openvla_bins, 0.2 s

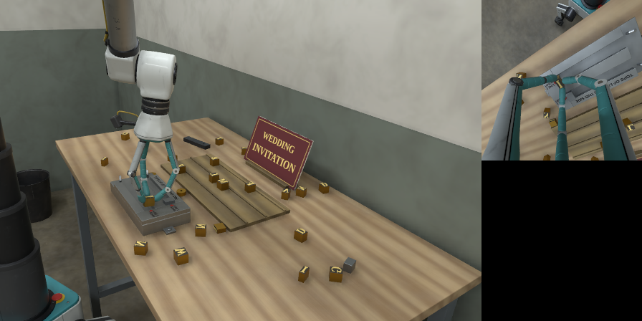R -217 82 940, -15 93 34, 47 -23 85, 16, tips 0 -18 199, 7 4 196, -15 10 200. Base. Camera 529, 3 -92 -40

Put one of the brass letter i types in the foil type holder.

128 131 129 128 128 128 1 128 128 128 128 128 128 128 128 128 128 128 128
